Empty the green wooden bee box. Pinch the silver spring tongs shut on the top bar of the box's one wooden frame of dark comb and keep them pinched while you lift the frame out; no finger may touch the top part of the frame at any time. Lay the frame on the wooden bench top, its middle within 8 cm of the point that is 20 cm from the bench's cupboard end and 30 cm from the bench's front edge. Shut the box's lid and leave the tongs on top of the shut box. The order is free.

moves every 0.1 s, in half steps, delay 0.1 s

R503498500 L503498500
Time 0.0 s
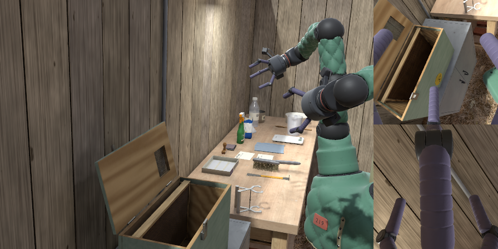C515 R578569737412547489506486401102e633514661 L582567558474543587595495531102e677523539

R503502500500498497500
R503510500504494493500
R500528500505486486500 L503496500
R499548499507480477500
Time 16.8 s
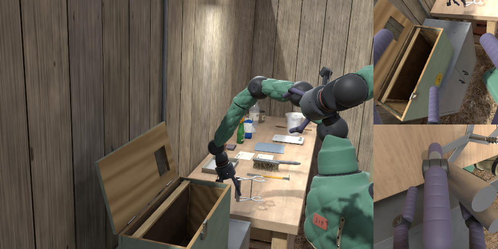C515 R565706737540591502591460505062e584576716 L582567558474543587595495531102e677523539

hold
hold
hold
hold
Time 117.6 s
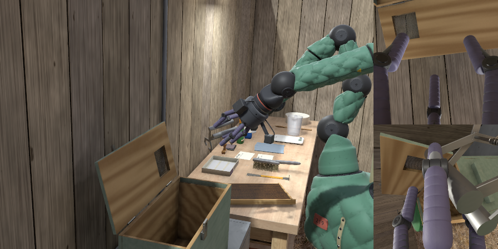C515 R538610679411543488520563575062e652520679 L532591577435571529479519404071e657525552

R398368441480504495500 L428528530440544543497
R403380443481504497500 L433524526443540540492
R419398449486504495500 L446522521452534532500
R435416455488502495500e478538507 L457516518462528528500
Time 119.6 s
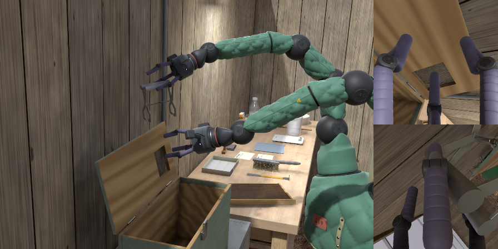C515 R474562642418541460537591519062e612530681 L492606593410531530470405509063e625548561

R503498500 L504496498499502501500
hold
hold
hold
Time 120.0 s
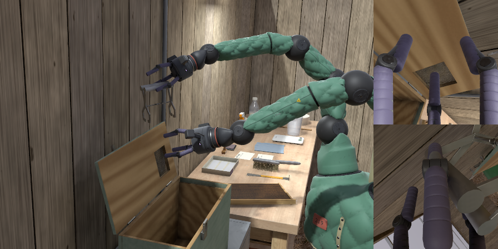C515 R474563642418540460536591518062e611531681 L492606593410531531471405510063e625548561

hold
hold
hold
hold
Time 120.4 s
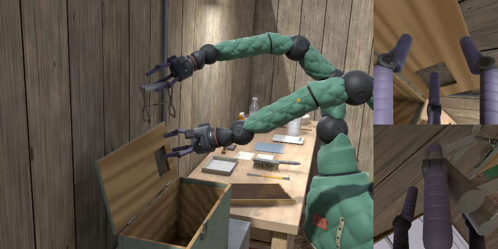C515 R474563642418540460536591518062e611531681 L492606593410531531471405510063e625548561

hold
hold
hold
hold
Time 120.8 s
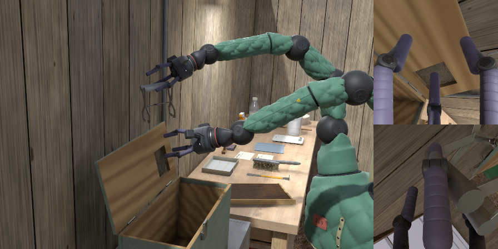C515 R474563642418540460536591518062e611531681 L492606593410531531471405510063e625548561

hold
hold
hold
hold
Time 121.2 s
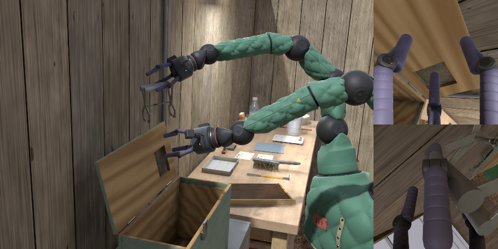C515 R474563642418540460536591518062e611531681 L492606593410531531471405510063e625548561

hold
hold
hold
hold
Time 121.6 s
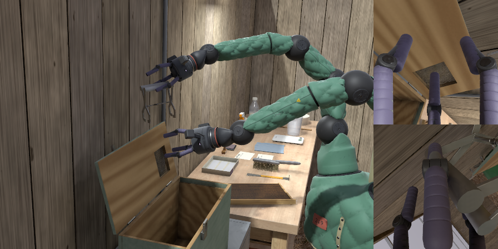C515 R474563642418540460536591518062e611531681 L492606593410531531471405510063e625548561

hold
hold
hold
hold
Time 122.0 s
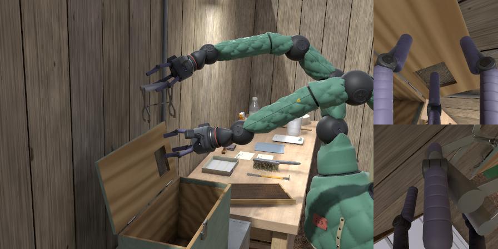C515 R474563642418540460536591518062e611531681 L492606593410531531471405510063e625548561

hold
hold
hold
hold
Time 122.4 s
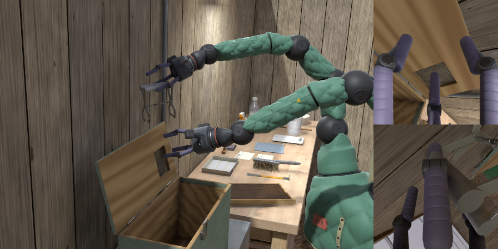C515 R474563642418540460536591518062e611531681 L492606593410531531471405510063e625548561

hold
hold
hold
hold
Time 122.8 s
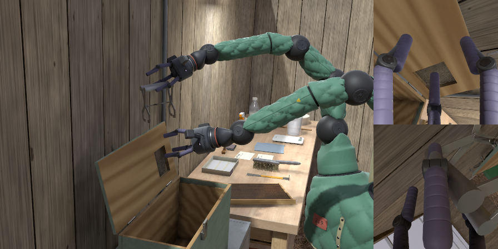C515 R474563642418540460536591518062e611531681 L492606593410531531471405510063e625548561

hold
hold
hold
hold
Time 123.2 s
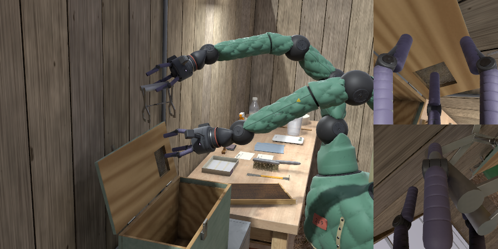C515 R474563642418540460536591518062e611531681 L492606593410531531471405510063e625548561

hold
hold
hold
hold
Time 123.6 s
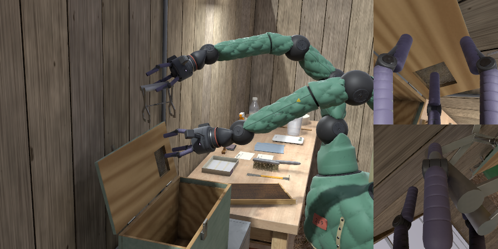C515 R474563642418540460536591518062e611531681 L492606593410531531471405510063e625548561

hold
hold
hold
hold
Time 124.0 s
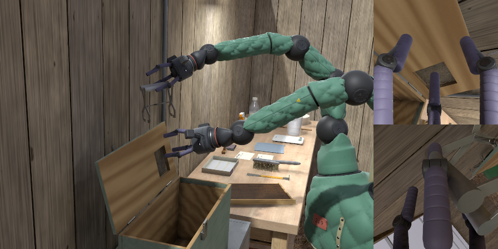C515 R474563642418540460536591518062e611531681 L492606593410531531471405510063e625548561

hold
hold
hold
hold
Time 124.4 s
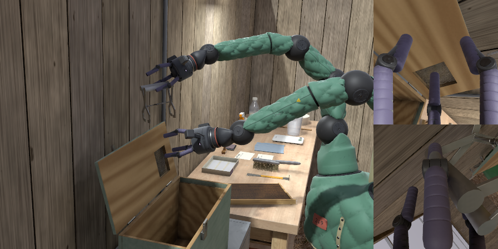C515 R474563642418540460536591518062e611531681 L492606593410531531471405510063e625548561

hold
hold
hold
hold
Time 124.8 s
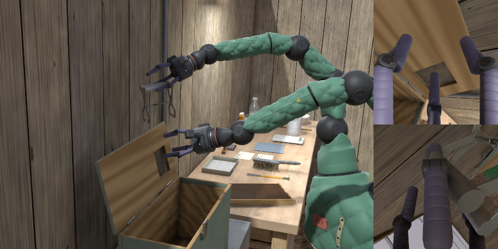C515 R474563642418540460536591518062e611531681 L492606593410531531471405510063e625548561

hold
hold
hold
hold
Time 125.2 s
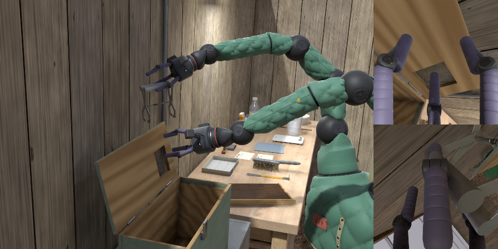C515 R474563642418540460536591518062e611531681 L492606593410531531471405510063e625548561

hold
hold
hold
hold
